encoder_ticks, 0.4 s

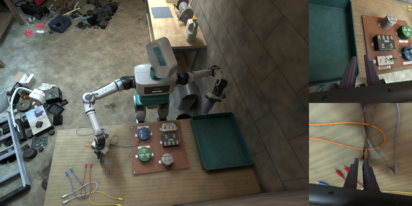R joints 104 65 -119 85 -100 65 63, 547 -498 48, 27 -21 -94, 62 78 0, 12. L joints 102 104 -69 124 -64 85 31, 354 365 272, 44 -36 -82, -1 -92 40, 20. Torso joints 376. Base. Camera 892 -193 1411, -50 12 -86, 15 99 6
3234,2785,698,3015,905,2785,2761,12,3209,3230,1265,3458,1321,3010,2397,20,376,0,0,2048

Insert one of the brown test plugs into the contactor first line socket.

3177,2741,700,2920,921,2733,2735,12,3209,3230,1265,3458,1322,3010,2396,20,376,0,0,2048
